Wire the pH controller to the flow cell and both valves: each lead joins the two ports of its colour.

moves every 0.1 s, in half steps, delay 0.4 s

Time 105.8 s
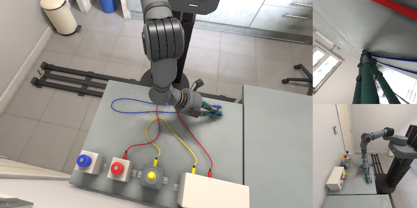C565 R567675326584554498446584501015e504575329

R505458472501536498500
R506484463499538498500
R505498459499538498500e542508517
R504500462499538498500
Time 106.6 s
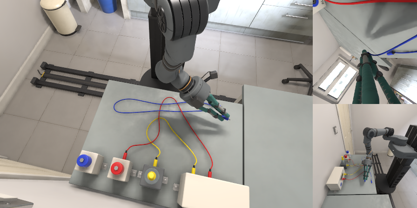C565 R568660315575555462451584525015e515560334

R504500463498538501500
R504500463499540498500
R504500462499540498500
R504500463500540500500
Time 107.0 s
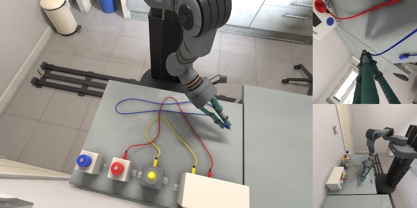C565 R568660307562555444460584537015e528561338

R504500463500540500500
R502502464500538500500
R504502463500538500500
R502500464500540500500
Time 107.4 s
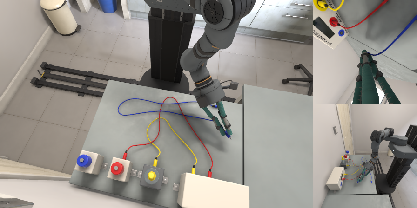C565 R568660299543555428472584547015e542561345

R502500464500540500500
R504502463500538500500
R503506458502536499500
R501512450502534499500
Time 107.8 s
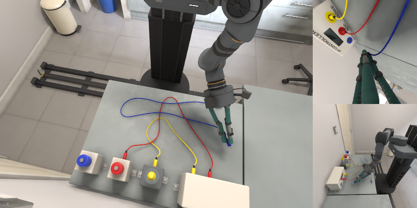C565 R568660291521555419486584553015e554560349

R498520440499530498500
R494526435499526498500
R494526441500518500500
R495520454500512500500
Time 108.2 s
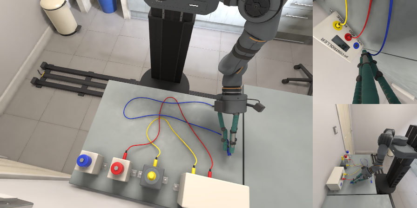C565 R568661281499555416500584555015e562561348

R499512473
R499504490
hold
hold
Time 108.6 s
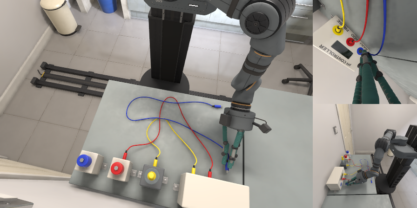C565 R567666269486555417509584554015e564569342

hold
hold
hold
hold
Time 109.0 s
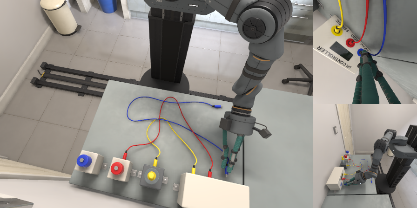C565 R567667268486555417509584554015e563570342

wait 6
R500500494
R499500488
R498500484
R498500484
R498500486
R496500487
R496500485
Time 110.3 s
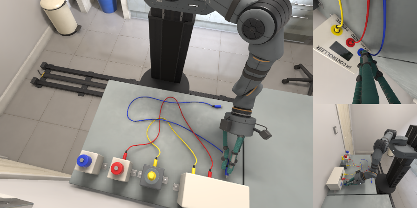C565 R566667266486554417509584554015e562570341

R496500485
R495498483
R492496479
R489496476
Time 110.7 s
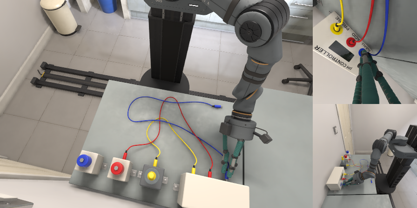C565 R566667263486555417509584554015e561571339

R488494472
R486494471
R485492469
R485492467
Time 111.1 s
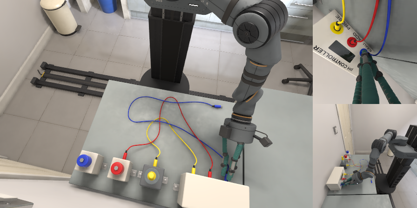C565 R565667261486556418509583555015e559571338

R485492469
R490496480
R497498490
R501500498
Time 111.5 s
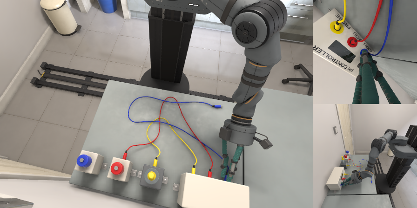C565 R565667260487557419509582557015e559570337

R503500503
hold
R501500504
hold
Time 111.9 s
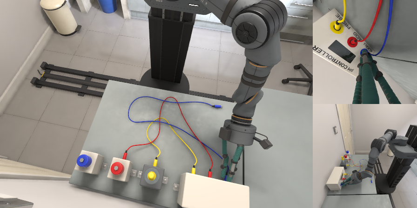C565 R565667260486556418509583555015e560571338

hold
hold
hold
hold
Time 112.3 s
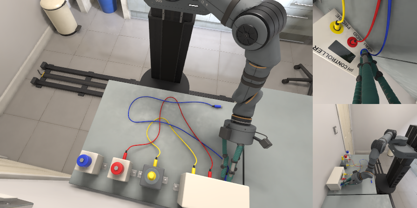C565 R565667260486554417509584554015e560572338

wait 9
R504500505502500499511
hold
hold
R501496502
R501476512500498500500
R501456525500496500500
R501460539498484501500
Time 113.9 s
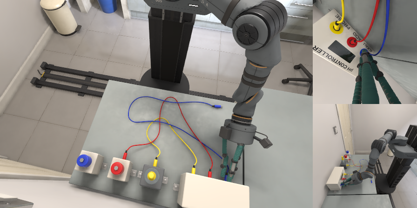C565 R566667261486555418509584554025e560571338

R497476549498474501500
R494492552500466500500
R495500549500464500500
R497502551501464502500
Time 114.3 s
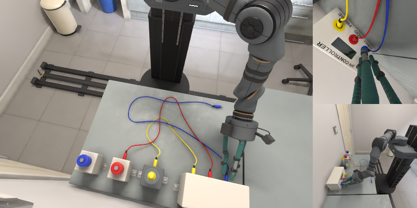C565 R566661265489555417508584554026e559563341

R497502551501464502500
R497504551500462500500
R495504549500462500500
R496504551500462500500
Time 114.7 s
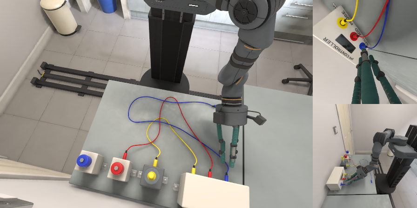C565 R565659276509554417494584554026e551560344

R497502551500462500500
R498504552500462500500
R497504551500462500500
R496504551500462500500
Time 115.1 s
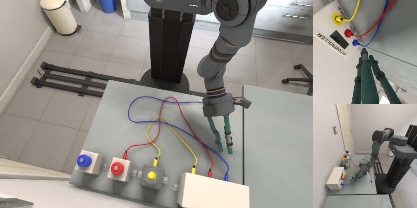C565 R565659287531555422480584551026e541559344

R496502551502462499500
R496502553502462499500
R494504554500462500500
R494504554500462500500
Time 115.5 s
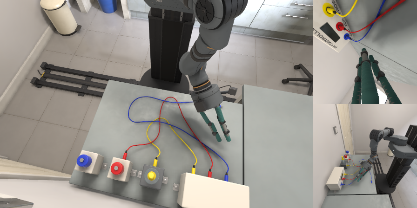C565 R565660298550554433467584543026e529560341

R494504554500460500500
R494504554501460502500
R494506554501462502500
R495512555500464500500
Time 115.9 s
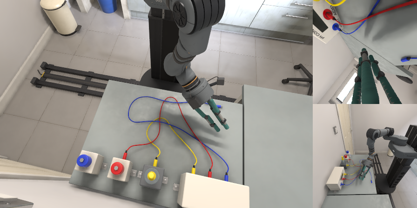C565 R564660309566555449457584533026e517561337

R493520558500464500500
R491528557500466500500
R492534554501468502500
R494532545501474502500
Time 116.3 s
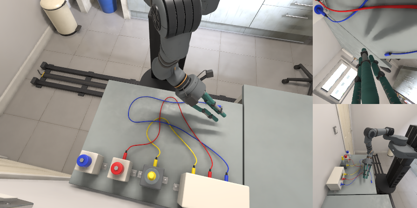C565 R563661321578555469449584520026e507562334

R497526534502480499500
R499514519
R499504504
hold
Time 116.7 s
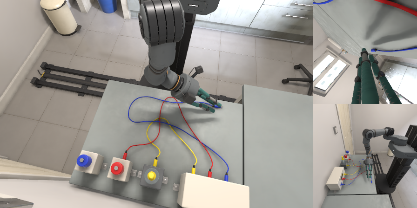C565 R561667333583555488446584507026e501568333

hold
R518508499
R535516499499498502500
R533524499
R520526498500500500500
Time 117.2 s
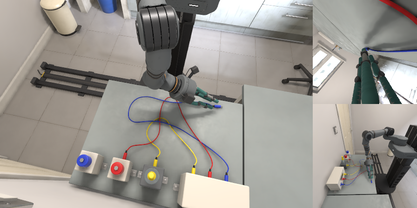C565 R561669336584554494446584504026e500570333

R506518500
R499508498500500500474
hold
hold
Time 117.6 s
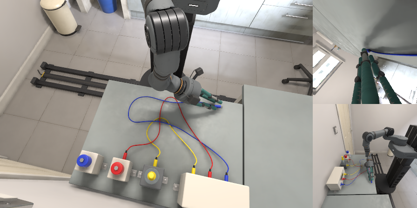C565 R567673336583555494445583503026e507574333

hold
hold
hold
hold
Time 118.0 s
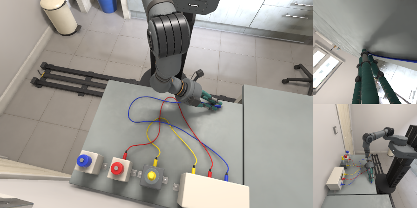C565 R567675336583555495445584504017e507575332

hold
hold
hold
hold
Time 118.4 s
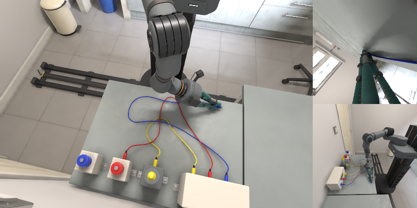C565 R567675336583555494445584504015e507575333

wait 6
R500472500500506500500
R496442499500514500500
R476428494500522500500
R451432487499530498500
R421456478499536498500
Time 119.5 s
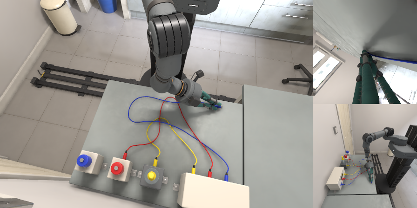C565 R567673336583555493445584505015e507573333

R401482474499538498500
R394496471499538498500
R392500472499538498500
R395500473500538500500
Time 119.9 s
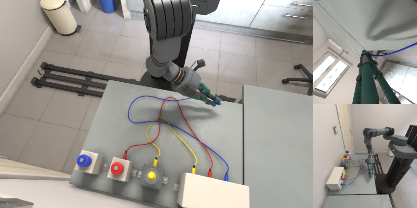C565 R557660333579556476447583516015e502561335

R395498473500538500500
R392498472500538500500
R392500472500538500500
R393500474500538500500e433502527
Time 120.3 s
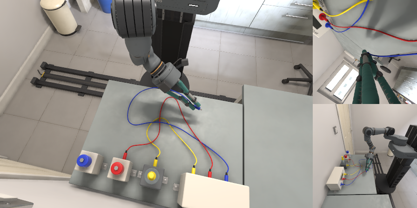C565 R535659327570555454454584530015e484564337

R393498474500538500500e438500530
R393496474500538500500
R393498474500540500500
R393500474498538501500
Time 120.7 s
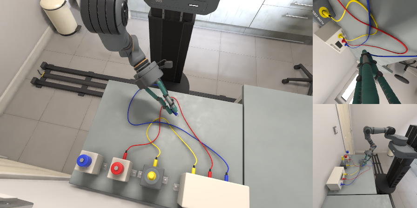C565 R512659321555555437464583542015e467565342

R393498474498538501500
R391498474500538500500
R391498474500540500500
R393498474501540502500
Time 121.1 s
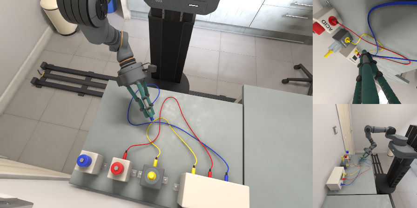C565 R489658316535555424477584550015e455564347

R397500473501538502500
R409510463500534500500
R423520453500530500500
R441528446500526500500
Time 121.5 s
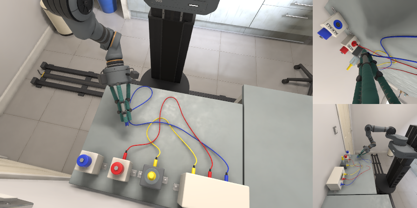C565 R466658310512555417492584554015e448562351

R460532445501520502500
R474530451501514502500
R483524461500510500500
R492514477
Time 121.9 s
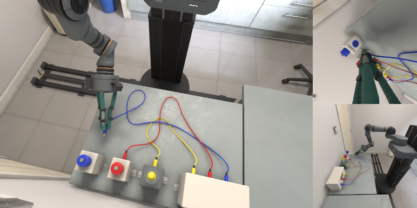C565 R449662301494555417505584555015e447564350

hold
hold
R502500501
hold
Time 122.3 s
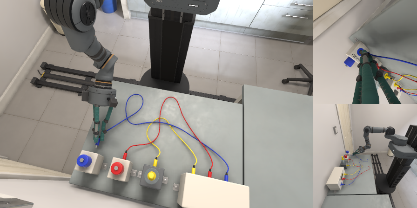C565 R444667293487555417509584554015e450568346

hold
hold
hold
hold
hold
